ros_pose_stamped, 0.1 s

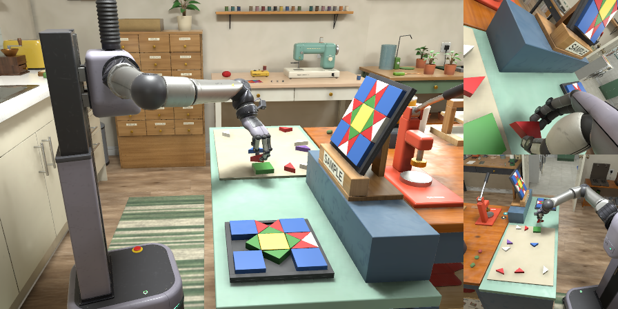R 417 -425 877, 1 1 -100, 19 -98 0, 18, tips 13 24 104, 20 54 105, 5 54 105, -8 36 47. Base. Camera 5 -1356 1269, 31 88 -36, 94 -33 0
pose: {position: {x: 0.4172, y: -0.4246, z: 0.8767}, orientation: {x: -0.995, y: -0.098, z: -0.005, w: 0.002}}
gripper: {position: 0.0177}
thumb: {thumb_x: 0.0131, thumb_y: 0.0237, thumb_z: 0.1042}
index: {index_x: 0.0202, index_y: 0.0538, index_z: 0.1051}
middle: {middle_x: 0.0053, middle_y: 0.0543, middle_z: 0.1052}
ring: {ring_x: -0.0083, ring_y: 0.0355, ring_z: 0.0468}
base: {forward: 0.0000, left: 0.0000, turn_left: 0.000}

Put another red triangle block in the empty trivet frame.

pose: {position: {x: 0.3782, y: -0.4945, z: 0.8760}, orientation: {x: -0.999, y: -0.045, z: 0.000, w: 0.002}}
gripper: {position: 0.0028}
thumb: {thumb_x: 0.0139, thumb_y: 0.0337, thumb_z: 0.1014}
index: {index_x: 0.0192, index_y: 0.0484, index_z: 0.1033}
middle: {middle_x: 0.0053, middle_y: 0.0493, middle_z: 0.1033}
ring: {ring_x: -0.0082, ring_y: 0.0351, ring_z: 0.0472}
base: {forward: 0.0001, left: 0.0001, turn_left: 0.000}
